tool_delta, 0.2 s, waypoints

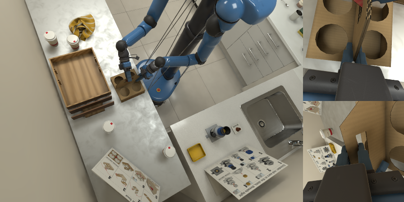R 61 1119 488, 28 58 -76, -25 81 53, 22. L 124 1195 528, -61 73 -30, -44 0 90, 8. Base. Camera 2145, 18 94 29, 98 -19 0

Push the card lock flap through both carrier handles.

R500502502500501500478 L500501500499500501497 B500500500
